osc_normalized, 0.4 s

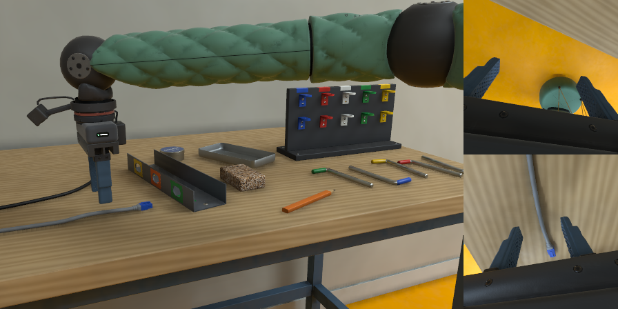R 946 94 51, 0 0 -100, 100 -7 0, 55. L 802 445 201, 0 0 -100, 0 -100 0, 110. Camera 262 255 289, 82 -51 -26, -52 -85 0

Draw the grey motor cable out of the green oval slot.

[-0.010, 0.069, 0.481, 0.000, 0.000, 0.000, -0.01, -0.002, 0.000, 0.002, 0.000, 0.000, 0.000, -1.00]
